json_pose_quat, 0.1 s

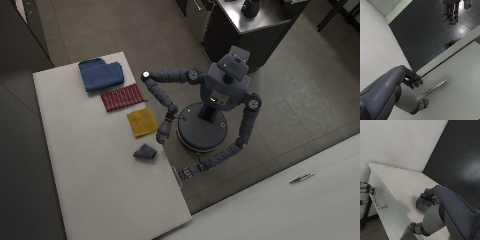R 527 -226 852, 46 18 -87, 89 -15 43, 56, tips 15 11 125, 21 82 125, 4 82 125, -13 83 122, -28 85 109. L 663 -33 708, 67 -64 -37, -27 26 -93, 36, tips 15 -22 124, 21 -73 125, 4 -73 125, -13 -73 122, -28 -75 109. Base. Camera 994 -86 2252, -42 -7 -90, -39 91 11
{"right": {"position": [0.527, -0.226, 0.852], "rotation": [0.089, 0.722, 0.644, 0.237], "gripper": 0.056, "thumb": [0.015, 0.011, 0.125], "index": [0.021, 0.082, 0.125], "middle": [0.004, 0.082, 0.125], "ring": [-0.013, 0.083, 0.122], "little": [-0.028, 0.085, 0.109]}, "left": {"position": [0.663, -0.033, 0.708], "rotation": [0.220, -0.324, 0.763, -0.514], "gripper": 0.036, "thumb": [0.015, -0.022, 0.124], "index": [0.021, -0.073, 0.125], "middle": [0.004, -0.073, 0.125], "ring": [-0.013, -0.073, 0.122], "little": [-0.028, -0.075, 0.109]}, "base": [0.000, 0.000, 0.000]}

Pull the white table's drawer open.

{"right": {"index": [0.021, 0.082, 0.126]}, "left": {"position": [0.674, -0.045, 0.701], "gripper": 0.029, "thumb": [0.015, -0.029, 0.123], "index": [0.021, -0.069, 0.125], "middle": [0.004, -0.072, 0.125]}}
